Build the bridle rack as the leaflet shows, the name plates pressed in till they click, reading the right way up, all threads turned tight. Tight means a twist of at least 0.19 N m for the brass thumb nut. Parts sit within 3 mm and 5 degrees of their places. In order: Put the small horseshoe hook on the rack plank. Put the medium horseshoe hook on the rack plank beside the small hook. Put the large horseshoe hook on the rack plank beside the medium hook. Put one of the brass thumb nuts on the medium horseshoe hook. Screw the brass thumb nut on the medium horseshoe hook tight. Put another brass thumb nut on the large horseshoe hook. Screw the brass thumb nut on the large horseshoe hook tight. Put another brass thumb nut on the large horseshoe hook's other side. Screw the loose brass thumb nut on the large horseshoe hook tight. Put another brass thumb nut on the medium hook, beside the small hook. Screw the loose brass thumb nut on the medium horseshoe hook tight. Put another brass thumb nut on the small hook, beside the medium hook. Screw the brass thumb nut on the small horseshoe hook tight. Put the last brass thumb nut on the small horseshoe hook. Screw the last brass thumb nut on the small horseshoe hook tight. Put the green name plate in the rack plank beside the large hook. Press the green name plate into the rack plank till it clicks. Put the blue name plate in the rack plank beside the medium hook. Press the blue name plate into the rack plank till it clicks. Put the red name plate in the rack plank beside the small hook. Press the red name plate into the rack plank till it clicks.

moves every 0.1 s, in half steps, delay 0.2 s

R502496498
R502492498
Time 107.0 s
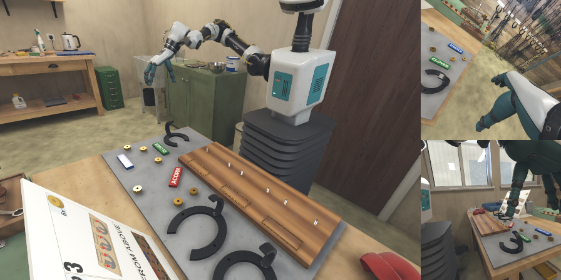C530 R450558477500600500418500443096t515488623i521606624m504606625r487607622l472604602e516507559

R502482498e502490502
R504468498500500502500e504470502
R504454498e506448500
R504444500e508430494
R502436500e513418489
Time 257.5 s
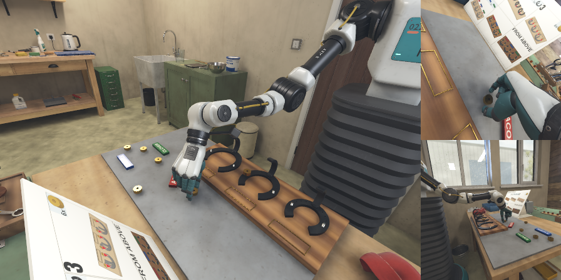C530 R495606358500600499469499405022t514521625i515572626m507544574r490540566l478539559e571549418

Rt501506500i500494500
R504496500500498500500
Ri500494500
Rt500505500i500494500
Rt500505500i500494500
Rt500505500i501494500
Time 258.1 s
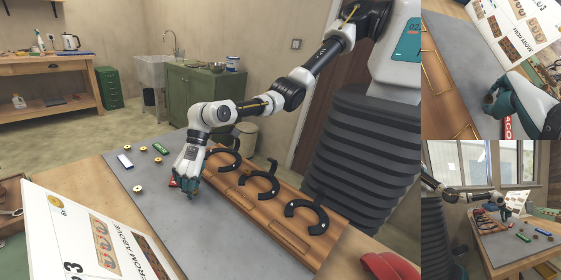C530 R495606358500600499470499405014t515526625i515566626m507544574r490540566l478539559e570549418

Rt500503499i500495499
Rt501510497i502489496m500500498r500500498l501500498
Rt501516495i502484494m500500497r500500497
Rt502518494i503484494m500500497l501501497
R504486500t501519494i503483494m500500497r500500497
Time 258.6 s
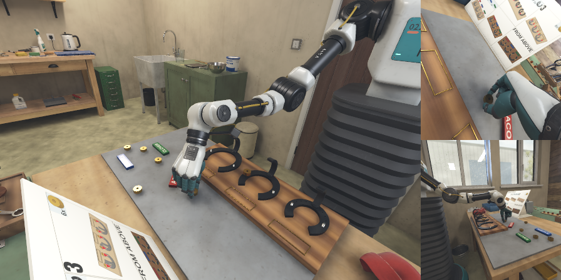C530 R495606358500600499470499405010t515528625i515562626m507544574r490540566l479539559e570549418

R504466502502500500500m500500497r500500497l501500498
R519450515502490500500t501517495m500500497r500500497l500500498
R546440538502472500500m500500497r500500497l500500498
R575444564500456500500
R592450581500444500500m500500497r500501497l500501498
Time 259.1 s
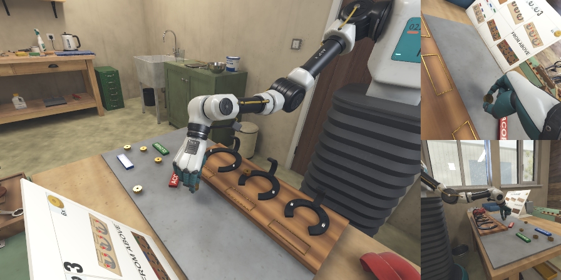C530 R496601360500600500473500404009t515529624i516562625m507544568r490540561l479540555e571550419

R600460585500440498500
R600470583500440498500m500500497l500501498
R589480572500446498500r499501498
R573492558500456498500
R552502541500468498500m500501499r500501499l500501499
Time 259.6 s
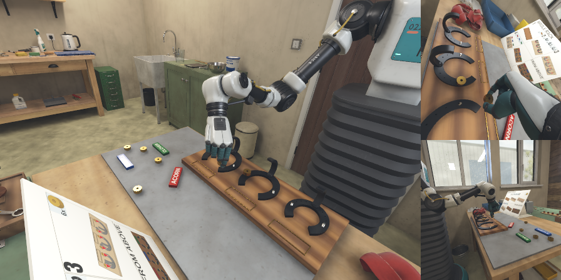C530 R515592376499600500512500401009t515529624i516562625m507544565r490541558l479541552e575558442

R535514526500480498500
R519518513500490498500
R508518506
R502512502
hold
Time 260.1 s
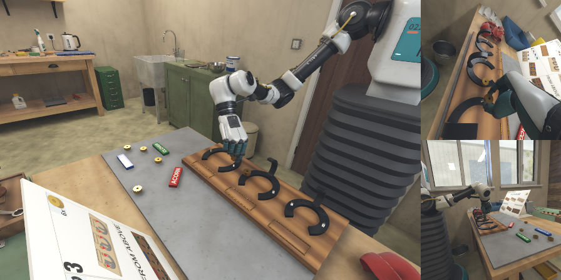C530 R527594386499600500536500407009t515529624i516562625m507545563r490542556l478542551e577559454

hold
R502498498
hold
hold
hold
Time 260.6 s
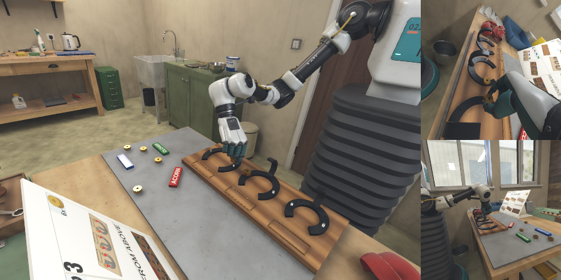C530 R526596386500600500536500407009t515529624i516562625m507545563r490542556l478542551e577559454

R504498500
R504500498
R504504498
R504504498
R504506500
R502506500
R502506500500502500500
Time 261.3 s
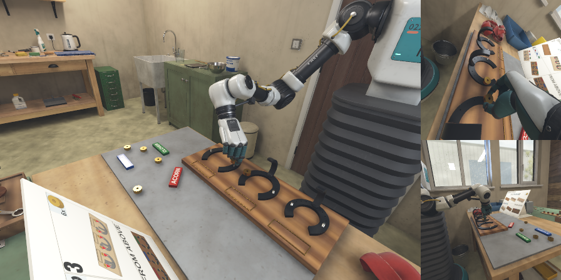C530 R527597386500600500536500407009t515529624i516562625m507545563r490542556l478542551e578560454

R502504498500506500500
R502502498500518500500
R502498500500530500500
R502496500500534500500
R504496500500530500500t503518494r499501499
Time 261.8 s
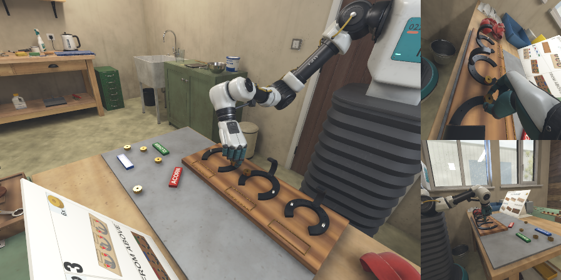C530 R527599385500600500532500405009t515529624i516562625m507545563r490542556l478542551e579561454

R502496500500520500500
R502496500500512502500
hold
hold
hold
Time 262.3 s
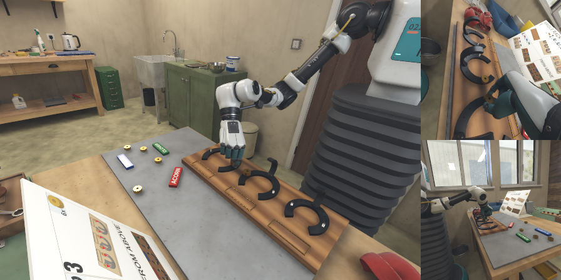C530 R527599386500600500512500401009t515529624i516562625m507545563r490543556l478542551e582562458

Rt501504499i501496499m500500501r500500501l500500501
Rt500496500i500504500m500500502r500499502l500499502
Rt498496500i501504500m500500503
Rt493498500i506502500m500500503r500499502l501499502
Rt488502500i511498500r500500502
Rt486506500i513494500m500500502l501500502
Rt491507500i509493500r500500502
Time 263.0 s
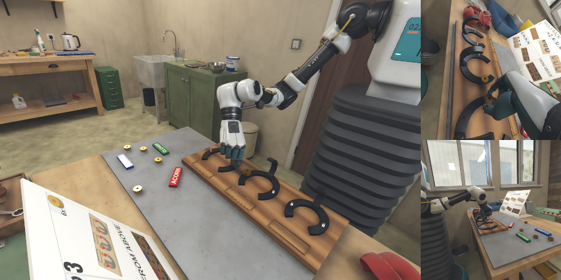C530 R527598386500600500511500401014t515526624i517566625m507545565r490542558l478541553e582562458

Rt498508500i502492499m500500502
Rt505510499i496491498
Rt509510499i494490497l500500501
Rt509506499i495493498
Rr500500501
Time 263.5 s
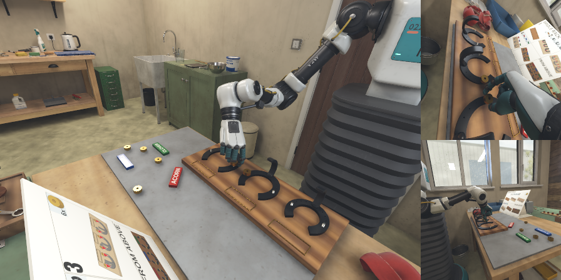C530 R527598386500600500511500401001t502534624i529557625m507545569r490541560l479541555e582562458

Rt509505499i495494498
Rt510506499i494494497m500500501
Rt511506498i494494497
Rt511507498i493493497
Rt511509497i494492497
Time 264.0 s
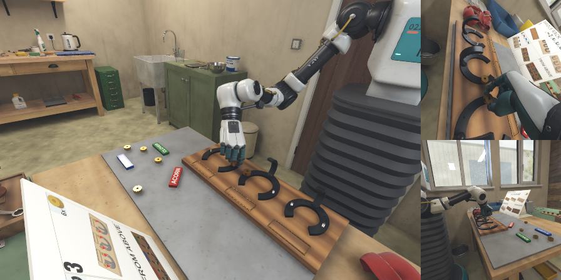C530 R527598386500600500511500401004t505532624i525559626m507545569r490541561l478541556e582562458

Rt510510497i495491497
hold
Rt504500500i498501500
Rt502496500i499504500
hold
